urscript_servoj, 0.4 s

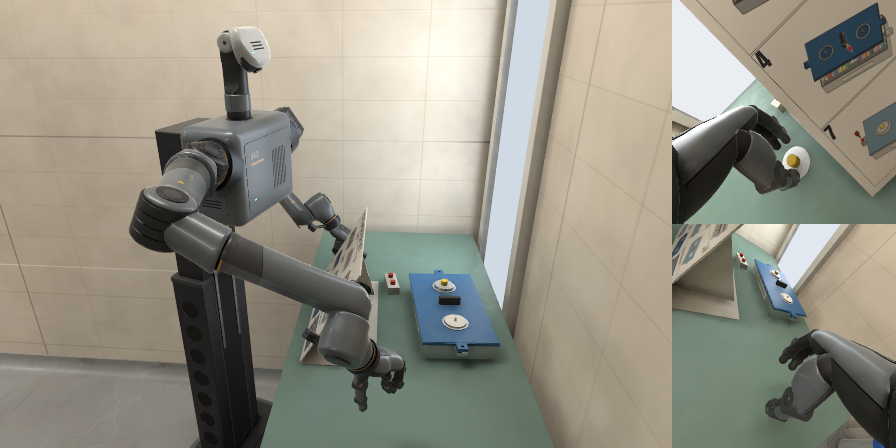R joints 60 82 -81 91 133 -45 -70, 546 -345 139, 0 1 -100, 39 92 1, 58, tips 16 9 123, 27 83 125, 6 84 124, -13 40 66. L joints -62 40 -18 134 -23 -34 55, 234 291 40, 0 0 -100, -99 -13 0, 41, tips 16 -18 123, 26 -75 125, 6 -76 124, -13 -40 67. Torso joints 799. Base. Camera 759 -1022 810, -36 84 -40, 92 39 -1
servoj([1.0457, 1.4374, -1.4086, 1.5847, 2.3179, -0.7812, -1.2165]) # right
rq_move(102) # right
set_thumb([0.016, 0.009, 0.123]) # right
set_index([0.027, 0.083, 0.125]) # right
set_middle([0.006, 0.084, 0.124]) # right
set_ring([-0.013, 0.040, 0.066]) # right
servoj([-1.0836, 0.6990, -0.3152, 2.3417, -0.4073, -0.5889, 0.9547]) # left
rq_move(147) # left
set_thumb([0.016, -0.018, 0.123]) # left
set_index([0.026, -0.075, 0.125]) # left
set_middle([0.006, -0.076, 0.124]) # left
set_ring([-0.013, -0.040, 0.067]) # left
set_torso([0.799])
set_base([0.000, 0.000, 0.0000])

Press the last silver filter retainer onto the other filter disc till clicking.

set_index([0.027, 0.084, 0.125]) # right
set_middle([0.006, 0.083, 0.124]) # right
servoj([-1.0621, 0.6611, -0.3314, 2.2852, -0.4378, -0.5663, 0.9520]) # left
rq_move(187) # left
set_thumb([0.016, -0.026, 0.123]) # left
set_index([0.025, -0.066, 0.125]) # left
set_middle([0.006, -0.068, 0.124]) # left
set_base([0.000, 0.000, 0.0003])
